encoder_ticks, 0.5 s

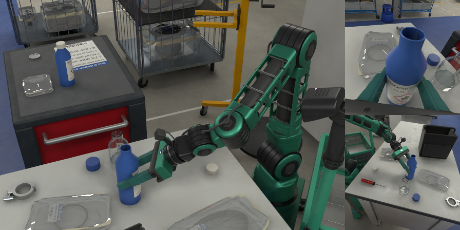R joints -48 -1 23 124 43 12 27, 651 344 1088, 78 24 -58, 29 -96 0, 64. Camera 170 1099 1951, 32 -74 -59, -92 -39 0
1503,2041,2314,3458,2538,2187,2354,64

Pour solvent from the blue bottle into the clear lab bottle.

1503,2041,2314,3458,2538,2188,2355,90
